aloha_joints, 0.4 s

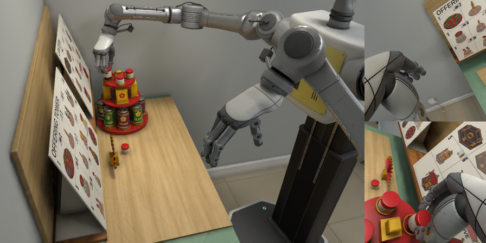R joints 38 76 -25 65 106 -73 -52, 628 -640 298, 0 0 -100, 76 66 0, 26, tips 15 29 134, 26 70 135, 6 72 135, -12 46 60. L joints 61 62 -27 133 68 -108 69, 572 238 516, 0 0 -100, -100 0 0, 104, tips 9 10 133, 25 -112 135, 7 -113 135, -11 -113 131. Torso joints 816. Base. Camera 907 649 948, -37 -72 -59, -90 43 4
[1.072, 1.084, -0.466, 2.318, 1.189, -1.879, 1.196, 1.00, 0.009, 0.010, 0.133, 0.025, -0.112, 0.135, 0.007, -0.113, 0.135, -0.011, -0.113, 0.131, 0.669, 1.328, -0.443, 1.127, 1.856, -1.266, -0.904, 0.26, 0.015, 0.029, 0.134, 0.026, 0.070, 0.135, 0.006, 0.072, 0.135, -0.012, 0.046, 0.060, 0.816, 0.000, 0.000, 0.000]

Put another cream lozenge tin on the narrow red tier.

[1.072, 1.084, -0.466, 2.319, 1.189, -1.879, 1.197, 1.00, 0.009, 0.010, 0.133, 0.025, -0.112, 0.135, 0.007, -0.113, 0.135, -0.011, -0.113, 0.131, 0.647, 1.337, -0.439, 1.159, 1.852, -1.237, -0.887, 0.11, 0.011, 0.047, 0.129, 0.024, 0.063, 0.133, 0.006, 0.063, 0.132, -0.012, 0.046, 0.060, 0.816, 0.000, 0.000, 0.000]
